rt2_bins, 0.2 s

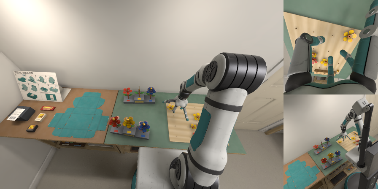R 512 -66 151, 0 1 -100, 75 -67 0, 60, tips 0 -38 146, 113 -37 129, 22 31 147, -23 31 147, -113 -36 129. Base. Camera 19 192 894, 64 4 -76, 7 -100 0

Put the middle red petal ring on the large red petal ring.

0 115 94 116 127 128 144 158 128 128 128 128 128 128 128 128 128 128 128 128 128 128 128 128 128 128
